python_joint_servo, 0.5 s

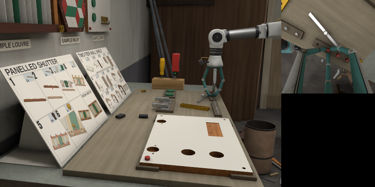R joints 97 127 -102 98 -95 83 -91, 152 -669 39, 0 0 -100, -45 -89 0, 15, tips 0 -13 199, 12 7 199, -12 7 199. Torso joints 379. Base. Camera 890 503 360, -28 -93 -23, -96 29 1
arm.servo_j([1.691, 2.211, -1.783, 1.717, -1.653, 1.441, -1.583])
arm.gripper.move(0.015)
arm.move_thumb(0.000, -0.013, 0.199)
arm.move_index(0.012, 0.007, 0.199)
arm.move_middle(-0.012, 0.007, 0.199)
torso.move(0.379)
base.move(0.000, 0.000, 0.000)

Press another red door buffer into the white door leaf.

arm.gripper.move(0.000)
arm.move_thumb(0.000, -0.007, 0.198)
arm.move_index(0.006, 0.004, 0.198)
arm.move_middle(-0.005, 0.003, 0.198)
